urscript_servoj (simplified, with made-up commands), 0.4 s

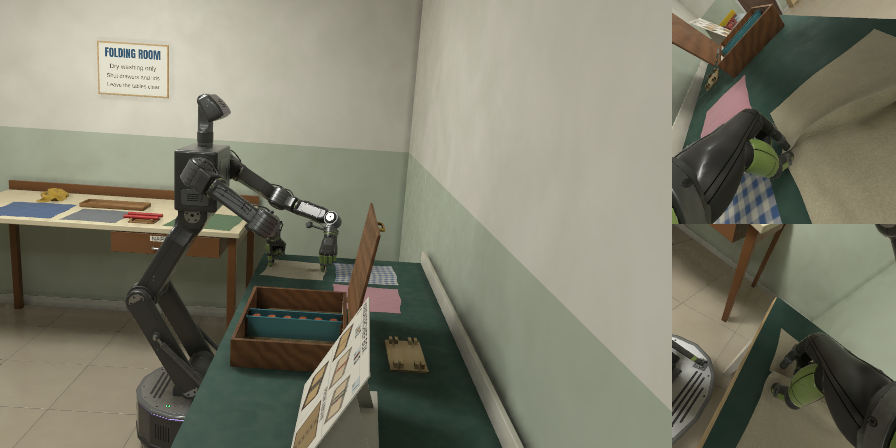R joints 62 22 -102 109 48 -44 14, 302 69 18, 0 -2 -100, 11 99 -2, 14, tips 15 27 124, 16 67 125, 6 45 68, -10 40 61, -22 40 55. L joints 56 14 -64 52 90 -68 -73, 528 32 13, -1 0 -100, 11 99 0, 0, tips 16 -39 123, 17 -55 124, 6 -45 63, -10 -43 56, -22 -42 51. Torso joints 473. Base. Camera 550 -2355 777, 1 97 -23, 100 1 6
right: servoj([1.0789, 0.3754, -1.7868, 1.9016, 0.8404, -0.7618, 0.2521])
right: rq_move(218)
right: set_thumb([0.015, 0.027, 0.124])
right: set_index([0.016, 0.067, 0.125])
right: set_middle([0.006, 0.045, 0.068])
right: set_ring([-0.010, 0.040, 0.061])
right: set_little([-0.022, 0.040, 0.055])
left: servoj([0.9738, 0.2424, -1.1103, 0.9072, 1.5670, -1.1851, -1.2780])
left: rq_move(255)
left: set_thumb([0.016, -0.039, 0.123])
left: set_index([0.017, -0.055, 0.124])
left: set_middle([0.006, -0.045, 0.063])
left: set_ring([-0.010, -0.043, 0.056])
left: set_little([-0.022, -0.042, 0.051])
set_torso([0.473])
set_base([0.000, 0.000, 0.0000])

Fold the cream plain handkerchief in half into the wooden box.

right: servoj([1.0861, 0.3814, -1.7840, 1.9104, 0.8484, -0.7651, 0.2505])
right: rq_move(184)
right: set_thumb([0.015, 0.018, 0.125])
right: set_index([0.015, 0.076, 0.126])
right: set_middle([0.006, 0.043, 0.074])
right: set_ring([-0.010, 0.041, 0.064])
right: set_little([-0.021, 0.040, 0.058])
left: servoj([0.9706, 0.2411, -1.1128, 0.8984, 1.5641, -1.1842, -1.2833])
left: set_thumb([0.017, -0.050, 0.118])
left: set_index([0.019, -0.043, 0.120])
left: set_ring([-0.011, -0.043, 0.056])
left: set_little([-0.022, -0.041, 0.052])
